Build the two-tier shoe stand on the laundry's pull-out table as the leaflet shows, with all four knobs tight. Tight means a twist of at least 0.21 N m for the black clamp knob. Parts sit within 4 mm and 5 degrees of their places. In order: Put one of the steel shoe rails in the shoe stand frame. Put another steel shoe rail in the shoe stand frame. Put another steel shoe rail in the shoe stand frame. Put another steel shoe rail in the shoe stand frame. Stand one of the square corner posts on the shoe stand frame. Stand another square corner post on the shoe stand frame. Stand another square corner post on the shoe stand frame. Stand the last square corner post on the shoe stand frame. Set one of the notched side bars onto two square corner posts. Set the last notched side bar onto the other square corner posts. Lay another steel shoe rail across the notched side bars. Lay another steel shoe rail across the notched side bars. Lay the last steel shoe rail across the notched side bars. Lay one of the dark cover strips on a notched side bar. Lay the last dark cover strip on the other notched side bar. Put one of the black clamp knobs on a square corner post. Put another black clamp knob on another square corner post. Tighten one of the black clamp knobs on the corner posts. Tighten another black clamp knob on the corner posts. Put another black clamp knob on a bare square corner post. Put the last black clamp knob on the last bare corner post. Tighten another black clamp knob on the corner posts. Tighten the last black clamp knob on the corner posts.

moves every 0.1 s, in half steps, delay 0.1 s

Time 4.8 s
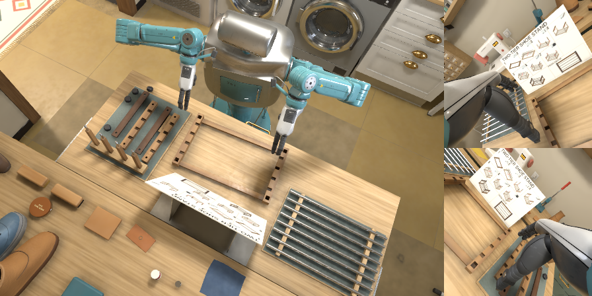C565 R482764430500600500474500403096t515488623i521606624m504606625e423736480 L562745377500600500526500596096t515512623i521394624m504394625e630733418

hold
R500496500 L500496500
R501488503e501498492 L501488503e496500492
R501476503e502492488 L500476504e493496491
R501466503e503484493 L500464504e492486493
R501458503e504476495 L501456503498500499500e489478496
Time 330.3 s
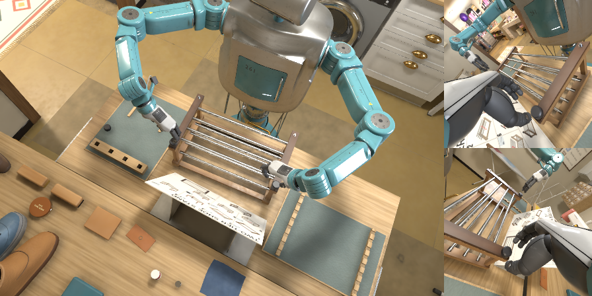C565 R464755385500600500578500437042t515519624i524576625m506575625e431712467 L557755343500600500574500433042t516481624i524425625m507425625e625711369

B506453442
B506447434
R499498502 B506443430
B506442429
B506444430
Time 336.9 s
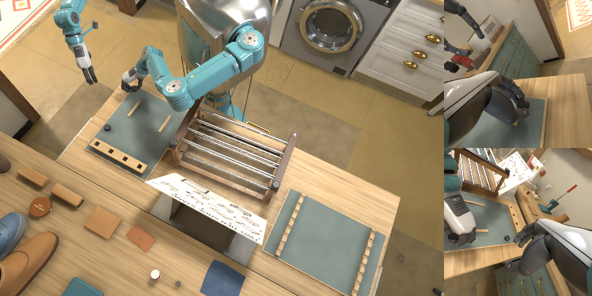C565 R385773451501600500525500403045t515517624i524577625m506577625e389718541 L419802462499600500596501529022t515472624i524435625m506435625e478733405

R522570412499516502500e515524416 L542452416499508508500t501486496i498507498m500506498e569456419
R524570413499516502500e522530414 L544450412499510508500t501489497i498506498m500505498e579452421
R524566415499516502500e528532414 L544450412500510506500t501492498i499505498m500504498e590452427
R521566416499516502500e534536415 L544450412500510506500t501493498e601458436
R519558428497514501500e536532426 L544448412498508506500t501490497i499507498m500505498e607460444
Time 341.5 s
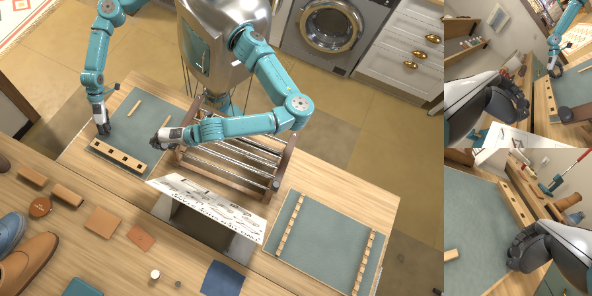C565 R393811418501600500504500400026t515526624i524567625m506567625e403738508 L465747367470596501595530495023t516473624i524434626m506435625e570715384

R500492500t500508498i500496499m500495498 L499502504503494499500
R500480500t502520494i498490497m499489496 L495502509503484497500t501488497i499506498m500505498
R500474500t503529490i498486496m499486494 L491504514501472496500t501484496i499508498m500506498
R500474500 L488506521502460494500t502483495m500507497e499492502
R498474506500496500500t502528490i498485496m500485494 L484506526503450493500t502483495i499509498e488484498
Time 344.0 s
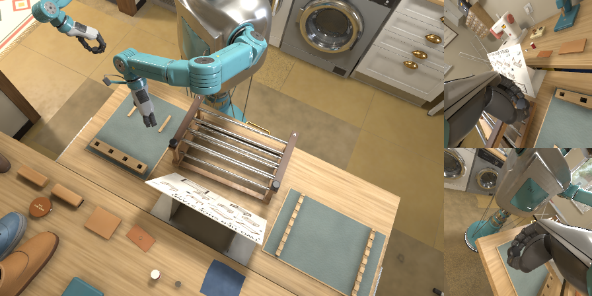C565 R386755476500600499600500502022t515528624i524565625m507566625e390715535 L447755397500600500447500585023t515473624i524435625m506435625e498687395

Ri499494498 Lt501492498
hold
Li499505499
Lt501491498 B497503504
Lt501490498 B490509514
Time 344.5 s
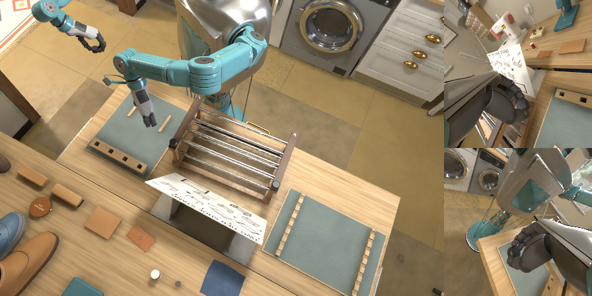C565 R386755477500600500600500503022t515528624i524565625m507566625e390715535 L447755397500600500447500585024t515473624i523434625m506435625e498687395

Rt501516496i498493498 B481516526
Lt500491498 B471523537
Lt500492498 B463529547
B457533556
Rt501514496 B453536562
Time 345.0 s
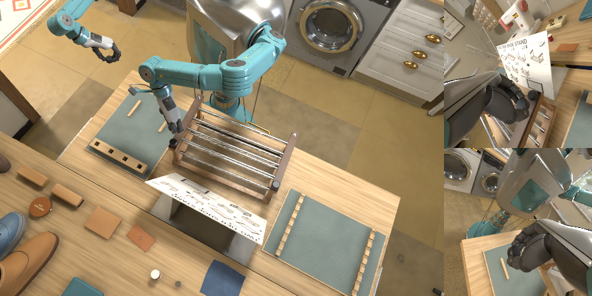C565 R406755463500600500599500514022t515528624i523565625m507566625e403715521 L475755390500600500438500579023t515473624i523434626m506435626e526687394

B450538565
Ri499494498m500493497 B449539566
Rt501513496 B450538565
B453535561
Rt501515496 B458532555
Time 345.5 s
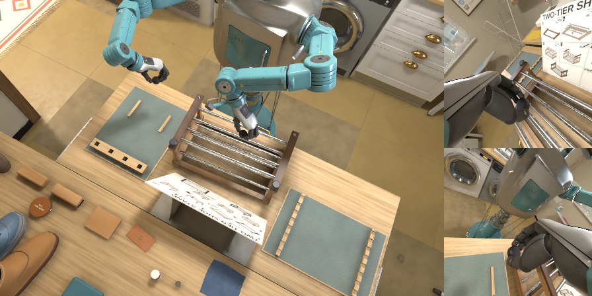C565 R460755438500600500591500540023t515528624i523565625m507566625e445715492 L546755387500600500419500559023t515473624i523434626m506435626e600687406

Rt501518495i499492498m499491497 B464528547
Rt502520494i499491498m499490497 B472523538
B480516527
Rt501518494 L496500499 B489509515
Rt501516495i499492498m500491497
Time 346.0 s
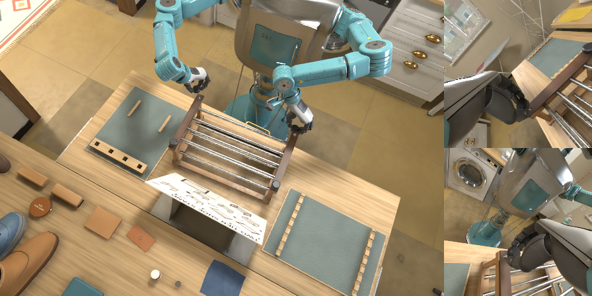C565 R492755432499600500584501554022t515529624i524565625m506566625e465715484 L585755394499600499411500546023t515473624i523434626m506435626e630687418

Rt501515496i499493498
Rt501514496m500492497
Rt501513496
Ri499494498m500493497
Rt500512496
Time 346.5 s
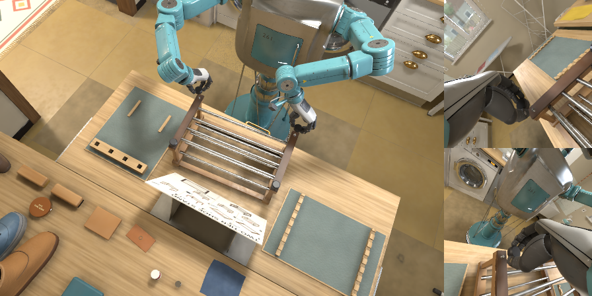C565 R491755432500600500584500554022t515528624i524565625m506566625e465715484 L584755393500600499411500546023t515473624i523434626m506435626e630687418

Rt501514496
Rt501516495i499493498m500492497
Rt501520494i498492497m500490496
Ri498491498
R500502500t502521494m500489496 L500502500
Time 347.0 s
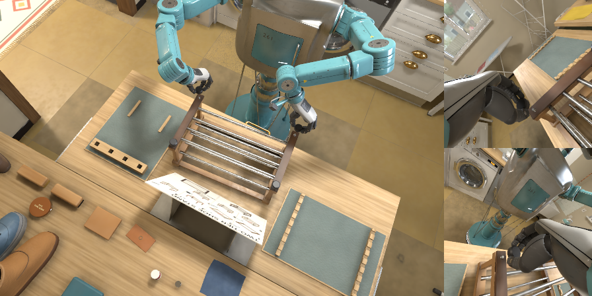C565 R492755432500600500584500554022t515528624i524564625m506566625e465715484 L585755393500600499411500546023t515473624i523434626m506435626e630687418

R500512500i499490497 L501512498
R501522503500502500500t501519494i499491497m500490496 L501522496502502501500
R501528503t501517495i499492498m500491497 L500526496
R501526503t501515495i498493498 L501526498
R500518500t501514496i498494498m500492497 L500518500
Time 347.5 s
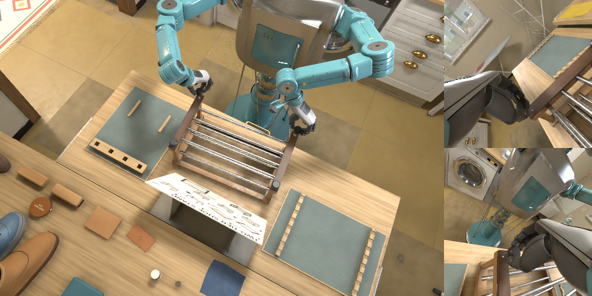C565 R492760432500600500585500553022t515528624i524565625m506566625e465718485 L585760393500600500412500547024t515473624i523434626m506435626e629690417

R500508500t501513496 L500508500
hold
Rt501515496
Rt501517495i499492498m500491497
Rt502519495
hold
R500504500t501518495 L500504500
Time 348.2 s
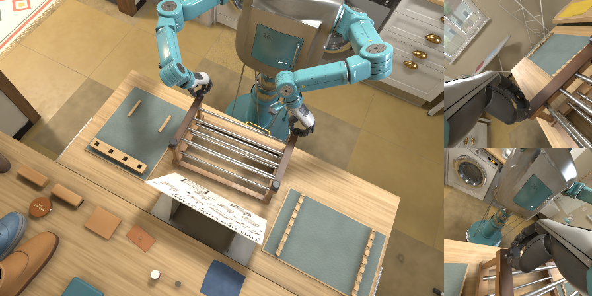C565 R492761432500600500585500553022t515528624i524565625m506566625e464718485 L585761393500600500412500547024t515473624i523434626m506435626e629691417

R497514501503500499500t501516495 L500512500499500497500
R497522501t501514496i499493498m500492497 L500520500
R497522501t501513496i499494498 L500522500
R500518500t500511497i499495499m500494498 L500518500t501495499i500503499m500502499
Rt500510498i499496499 Lt500499500i500501500m500501500
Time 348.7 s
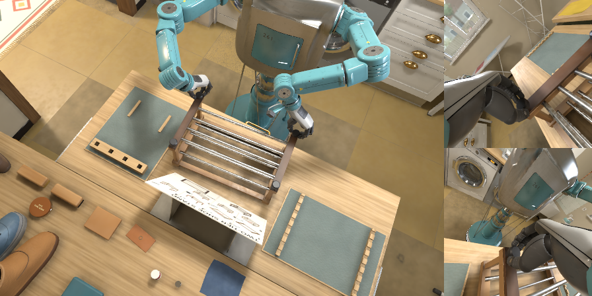C565 R491766432500600501585499553023t515528624i524565625m507566625e465721485 L585765393501600500412501547024t515473624i523434626m506435625e628693416

Rt500510498
L500504500t500499500i500501500
Lm500501500
hold
Rt501509497m500495498
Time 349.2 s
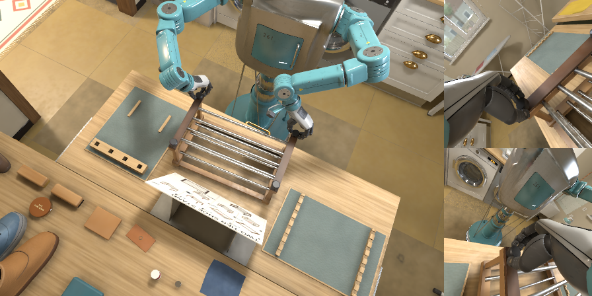C565 R492766432500600501585499553023t515527624i524565625m507566625e465721484 L585766393501600500412501547025t515474625i523434626m506435626e628693416

Rt501509498m500495499 Li499501500
Lt500497500
Rt501513497i499495499m500493498 Lt500497499
Rt501514497i499494499
Rt501513497 Lt500497499i500502499m500501499
Rt501512497i499495499m500494498
Rt501510498i499496499
Rt500508498i499497499m500496499 Lt500498500
R500504500500504500500t500506498i499498499 L498500499500504500500t500494499i500503499m500503499
R500504500500536500500m500497499 L499500497500536500500t501490498i500505499m500505499
R500504500500574500500t501507498m500496499e457500557 L501500498500572500500t501487497i499507498m500506498e545482506
R499504502500600500500t501511497i500496499m499494498 L501500498500598500500t501490498i499505499m500504499
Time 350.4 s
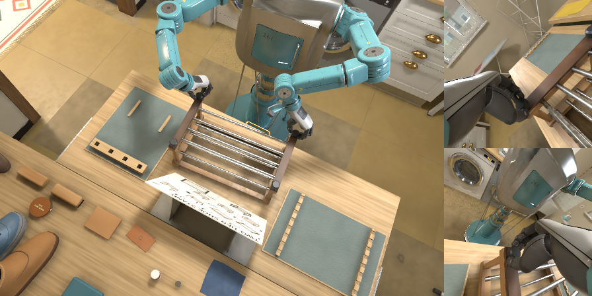C565 R492766432500600501592499538024t515527624i523565625m507566625e460721490 L585766393501600500421501561023t515473624i524435625m506436625e632691416

R499504502500610500500t502517495i499493498m499492497 L501500498500610500500t501491498m500503499
R500504500500614500500t502519495i499492498m500490497e454494600 L501500498500614500500t501492498i500503499m500502499e601496515
R502504501500614500500t503519495i499492498 L501500498500612500500t500493498
R502502501499608497500t503520495m500490497 L500500500500604500500t500495499i500502500m500501500e608530519
R502504501499600497500t502518495m499491497 L501500498500596500500
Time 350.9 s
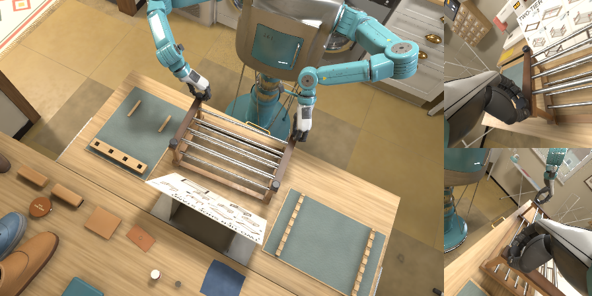C565 R492766433499600501583501444022t515528624i524564625m507566625e450719513 L585766393501600499508501600023t516473624i524435625m506436625e658693420

R500504500499592497500t502515495i498493498m499492497 L501500498500590500500t500493499i499504499m500502499
R502504501500588500500t502512497i498495499m500493498 L501500498502588501500t499494499
R502504501500586500500t502510498i499496499m500495499 L501502498502586501500t499496499i500502499m500501499
R500504500500582500500 L501502498502580501500t499497499
R500502500498578499500t501510498 L501500498502576501500
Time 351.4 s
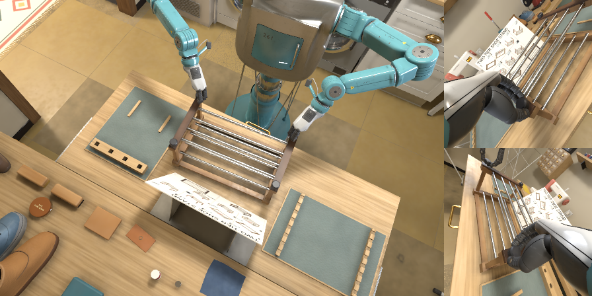C565 R492766432500600500524500403023t515528624i524565625m506566625e448716518 L585766393500600499573500569023t516473624i524434625m506436625e671698424

R501502498498576499500t501509498i499496499 L499500497502574501500t499494498i499504499m500502499e510540495
R501504498500580500500t501508498i499497499 L500500496502576501500t500490498i499506499m500504499e504566484
R501504498500584500500t501507498m500496498 L501500498502582501500t500488497m500505498e488568481
R501504498500590500500m500496499 L501500498500590500500t500486496i499508498m500506498
R500504500500600500500t501508498 L498500499500600500500t500488497m500505498
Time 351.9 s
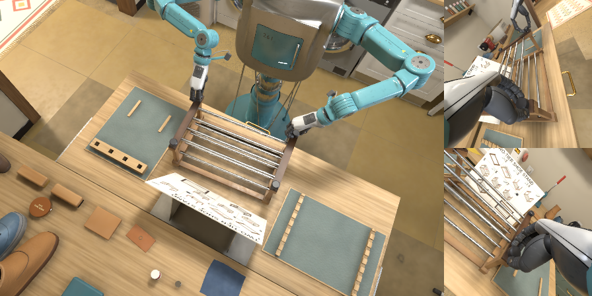C565 R492766432500600499455499411023t515527624i524565625m506566625e451716508 L585766393500600500600500506023t516472624i524434625m506436625e673710423

R500504500502610501500t502513497i499495499m500494498e552486402 L497500501500608500500t499490498i499507499m500504499
R501504498502614501500t502515496i499493498m500492497e564456404 L498500499500614500500t499491498i499506499e405512462
R501502498502614501500e570434417 L498500499500614500500t500492498i499505499m500503499
R500502500501608503500m500493498e571426431 L498500499498608499500t500494499i500504499m500502500
R499502502501596503500t501511497i499496499m500495499e569436447 L497500501498596499500t500496499i500502499m500501500
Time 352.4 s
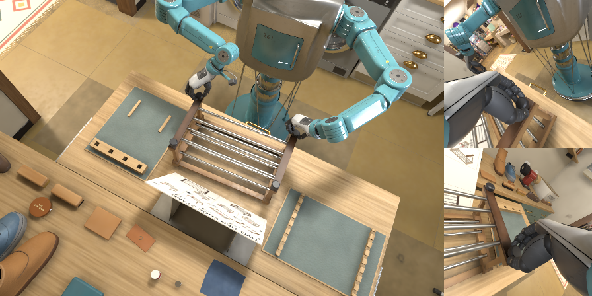C565 R492766432500600499400500495022t515528624i524564625m506566625e469704482 L584766393498600501554502416023t515473624i524435626m506436625e647716412

R500500500500562500500t500504500i500499500m500498500e548454469 L500498500499560497500t500499500i500501500
R500498500500518500500t500499500i500501500m500501500e522468491 L500496500497518497500t500500499i499500500m500500499
R500498500500466500500t500499500i500501500e496470516 L503496499497466497500t500501500i500499500m500499500
R501500503500424500500t501498500i500502500m500502500 L503496499499424497500t500501500i500498500m500498500
R501498503500400500500t500498500i500503500m500502500 L503498499500398500500t500502500i500497500m500497500
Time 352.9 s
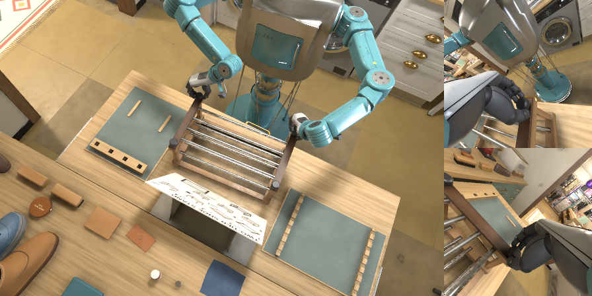C565 R492766432499600500402499521025t515526624i524566625m506567625e474696480 L584766393499600501531501405026t515475624i524433626m506434625e642715412

R501498503500390500500t500496500i500504500m500504500 L503500499500388500500t500505500i500494500m500494500e610494531
R499500502498386499500t500497500i500504500 L503500499500386500500
R499500502498388499500t500497500i500503500m500503500 L502500501499386502500t500503500m500496500e593478542
R499498502500398500500i500503500 L499500502499396502500t500501500
R497498501500410500500 L499498502499408502500
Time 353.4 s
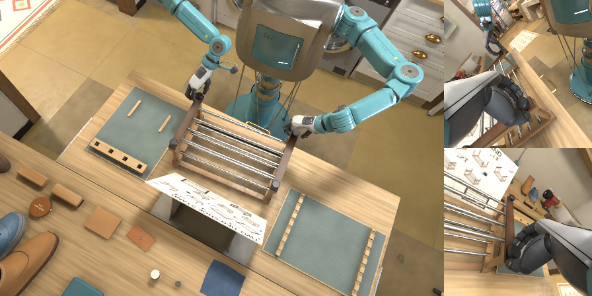C565 R492766432500600499435499424034t515522624i524571625m506572625e457697503 L585766392500600500598500481037t515479624i524427626m506427626e670711421

R498500499501416498500e466518573 L500500500499414502500i500501500e532462523
R498502499501420498500 L499500502499418502500
R498500499501422498500 L499498504499420502500e505480508
R496500499501422498500e489508534 L499500502499422502500e499500497
R496500499498424499500 L499500497500424500500
